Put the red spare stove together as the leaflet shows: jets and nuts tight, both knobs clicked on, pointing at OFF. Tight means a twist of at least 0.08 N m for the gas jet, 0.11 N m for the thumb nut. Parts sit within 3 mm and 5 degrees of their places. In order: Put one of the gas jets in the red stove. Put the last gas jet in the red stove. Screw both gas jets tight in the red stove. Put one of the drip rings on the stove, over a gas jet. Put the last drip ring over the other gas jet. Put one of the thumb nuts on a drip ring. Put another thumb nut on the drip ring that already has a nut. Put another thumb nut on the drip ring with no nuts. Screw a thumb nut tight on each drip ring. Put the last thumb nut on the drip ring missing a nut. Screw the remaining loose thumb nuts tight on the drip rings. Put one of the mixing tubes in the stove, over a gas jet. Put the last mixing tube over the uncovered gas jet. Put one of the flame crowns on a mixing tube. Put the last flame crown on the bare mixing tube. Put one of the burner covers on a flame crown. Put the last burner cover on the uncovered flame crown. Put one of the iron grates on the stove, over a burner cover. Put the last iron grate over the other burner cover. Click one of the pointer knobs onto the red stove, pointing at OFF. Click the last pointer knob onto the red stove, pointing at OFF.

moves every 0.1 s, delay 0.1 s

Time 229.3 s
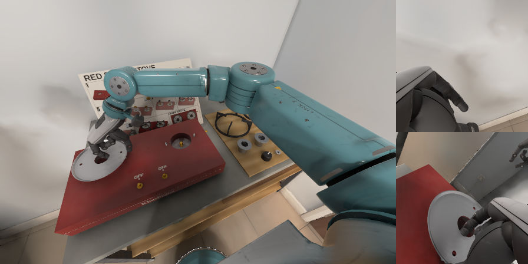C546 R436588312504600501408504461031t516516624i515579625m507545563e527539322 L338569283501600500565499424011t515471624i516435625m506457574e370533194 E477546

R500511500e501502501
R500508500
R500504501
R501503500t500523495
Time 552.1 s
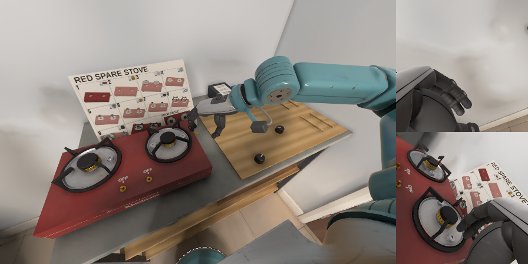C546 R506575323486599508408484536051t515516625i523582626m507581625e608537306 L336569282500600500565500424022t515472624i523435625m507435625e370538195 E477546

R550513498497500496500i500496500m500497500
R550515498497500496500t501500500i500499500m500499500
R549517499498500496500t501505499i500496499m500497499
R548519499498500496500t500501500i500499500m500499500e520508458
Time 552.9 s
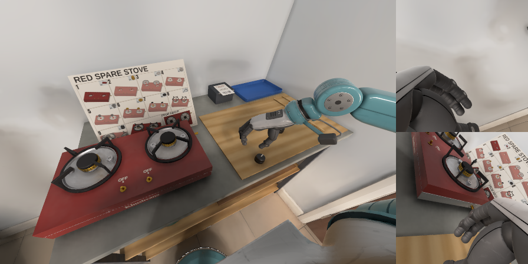C546 R548589322497600502407497536038t515521624i523573625m507574625e629544270 L336569282500600500565500424022t515472624i523435625m507435625e370538195 E477546

R523520499499500498500
R511511499
R504504500
hold
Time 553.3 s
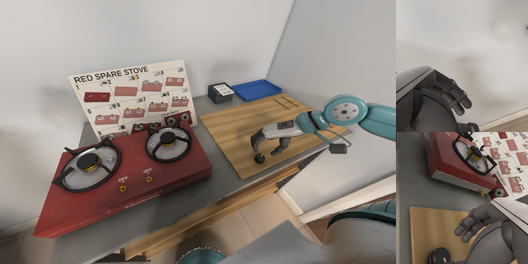C546 R558597321499600500407499536041t515519624i523575625m507575625e630544262 L336569282500600500565500424022t515472624i523435625m507435625e370538195 E477546

hold
hold
R500509501
R500519501
R500523500
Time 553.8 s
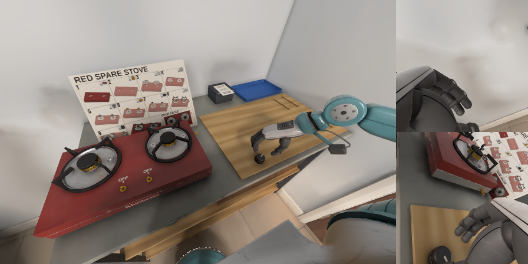C546 R559599322500600500407500536041t515519624i523575625m507575625e630544263 L336569282500600500565500424022t515472624i523435625m507435625e370538195 E477546

R500522500
R500516500
R500509500
R500504500500499500500
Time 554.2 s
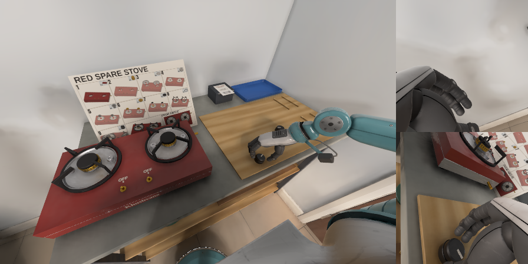C546 R559607322500600500407500536041t515519624i523575625m507575625e630544265 L336569282500600500565500424022t515472624i523435625m507435625e370538195 E477546

hold
hold
hold
Rt500505500i500496500m500495500
hold
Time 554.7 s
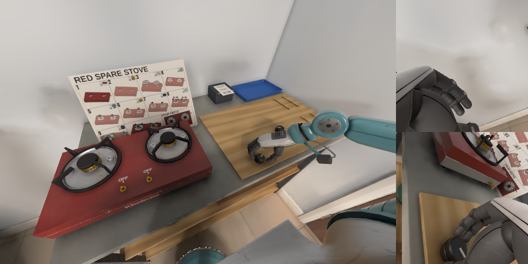C546 R559608322500600500407500536041t515519624i523575625m507575625e630544265 L336569282500600500565500424022t515472624i523435625m507435625e370538195 E477546

Rt500505500i500496500m500495500
Rt500504500i500496500m500495500
Rt500504500i500496500m500495500
Rt500499500i500496500m499500500
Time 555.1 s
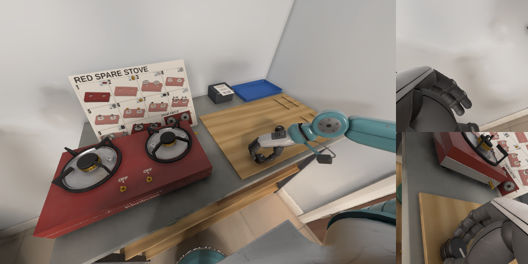C546 R559608322500600500407500536030t515524624i523569625m507569626e630544265 L336569282500600500565500424022t515472624i523435625m507435625e370538195 E477546

Rt499500500i500501500m500499499
Rt501516496i500495499m500492497
Rt503531489i499488496m500485494
Rt504535486i498483495m499482493
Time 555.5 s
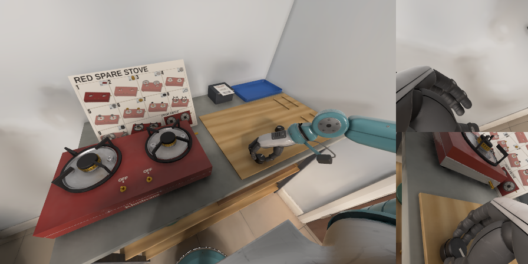C546 R559608322500600500407500536027t515526624i524568625m507568625e630544265 L336569282500600500565500424022t515472624i523435625m507435625e370538195 E477546

R499497500t503534486
R499492500t503534486i497482494m499481492
R494486498500498500500m499481492
R487480496500496500500t504534485i498481493m499480491
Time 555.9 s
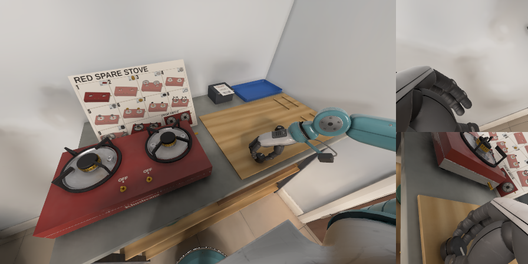C546 R558606321500600500406500535024t516528624i523568625m506567625e630544265 L336569282500600500565500424022t515472624i523435625m507435625e370538195 E477546

R477477493500493500500t504535484
R468476491500490500500t504536484i498480493
R460476488500488500500t504537483m499479490
R454477486500486500500
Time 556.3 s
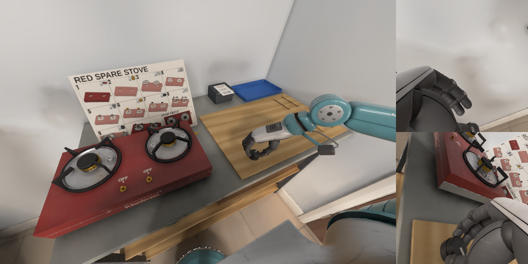C546 R548596318500600500403500524024t516529624i524567625m506567625e629543270 L336569282500600500565500424022t515472624i523435625m507435625e370538195 E477546

R450480485500485500500
R448482484500484500500
R448483484500484500500e468490554
R447485484499484501500e462487552
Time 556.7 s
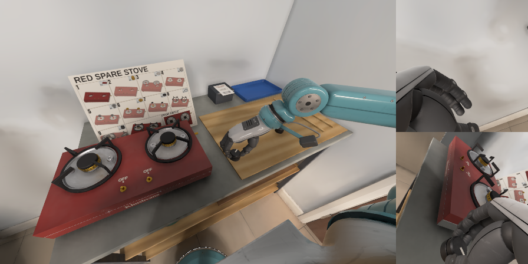C546 R527588312500600500400500502024t515529624i524567625m506567625e621541290 L336569282500600500565500424022t515472624i523435625m507435625e370538195 E477546

R447486485499484501500e453486550
R447488484500483501500e450486545
R447488484500483501500
R446489484500484501500
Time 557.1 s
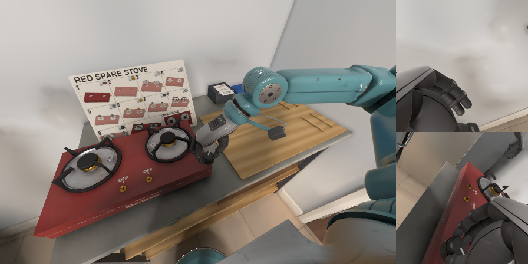C546 R504583305500600500402500478024t515529624i524567625m506567625e602536311 L336570282500600500565500424022t515472624i523435625m507435625e370538195 E477546

R446491483500484500500
R446492484500483501500e437493523
R446493483500483501500e435493516
R446495483500484501500e436497510
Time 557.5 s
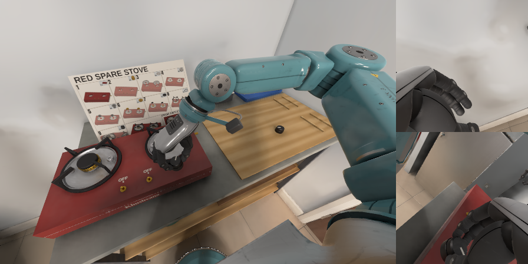C546 R482578298500600500410500455024t515529624i524567625m506567625e576531324 L336569282500600500565500424022t515472624i523435625m507435625e370538195 E477546

R446496483500484501500e434501504
R446499483500483501500e435506499
R450502485500484501500e441508495
R458504487500487501500
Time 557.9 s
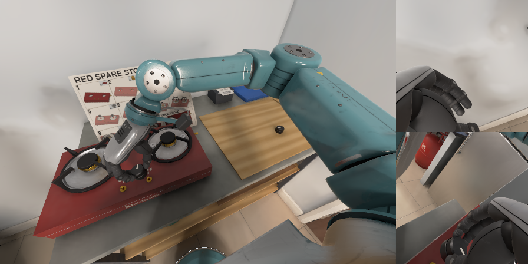C546 R459578291500600499424500435024t515529624i524567625m506567625e548532326 L336570282500600500565500424022t515472624i523435625m507435625e370538195 E477546

R469505491500491501500
R479504494500494501500
R488503497
R495502498501499500500
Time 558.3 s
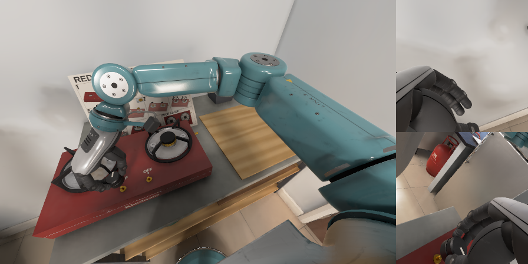C546 R447579288500600499433499426024t515529624i524567625m506567625e531535323 L336569282500600500565500424022t515472624i523435625m507435625e370538195 E477546

hold
hold
hold
R502509502500499506500
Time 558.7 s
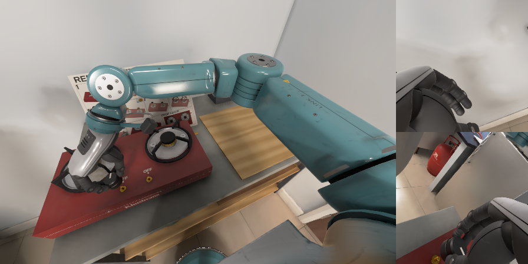C546 R446579287500600500433500426024t515529624i524567625m506567625e529535323 L336569282500600500565500424022t515472624i523435625m507435625e370538195 E477546

R503517502500499511500
R504519502499499508500
R502516500
R500512500e501504500
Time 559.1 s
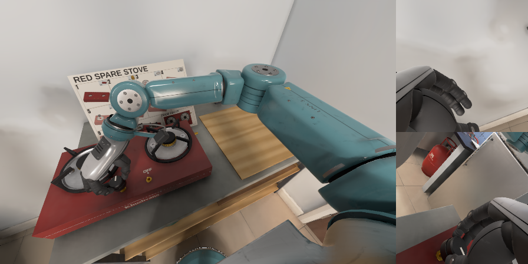C546 R447585288490599499434493425024t515529624i524567625m506567625e534540324 L336569282500600500565500424022t515472624i523435625m507435625e369538194 E477546

R499509500
R500505500
R500504500
hold
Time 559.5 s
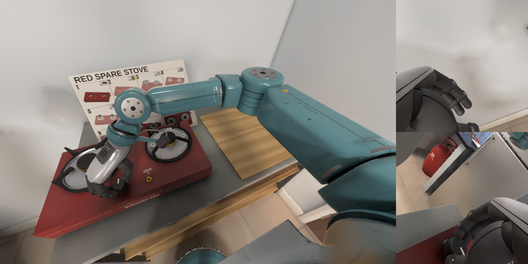C546 R447589288490599499435493425024t515529624i524567625m506567625e534542325 L336569282500600500565500424022t515472624i523435625m507435625e370538195 E477546

R500501500
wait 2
R500503500
R500506500
R500508500
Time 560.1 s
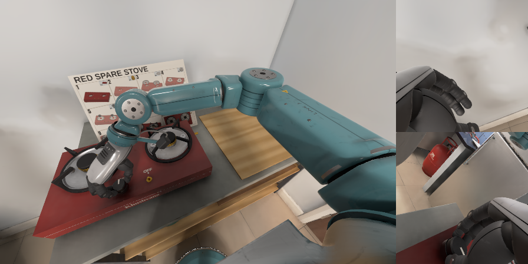C546 R447590288490599499434493425024t515529624i524567625m506567625e534543325 L336569282500600500565500424022t515472624i523435625m507435625e370538195 E477546

R500508500t505536484i497479493
R500511500
R500514501
Rt504538482i497481493m499480491
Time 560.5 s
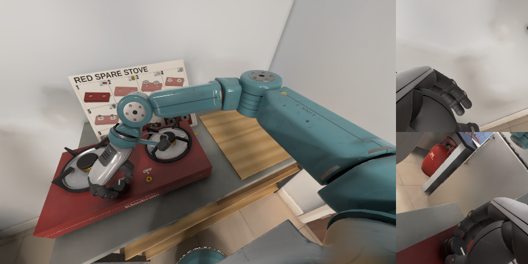C546 R446591288489599499434492425023t515528624i524567625m506567625e534544325 L336569282500600500565500424022t515472624i523435625m507435625e369538195 E477546

R500512501
R500508501
R500503501
R500499501
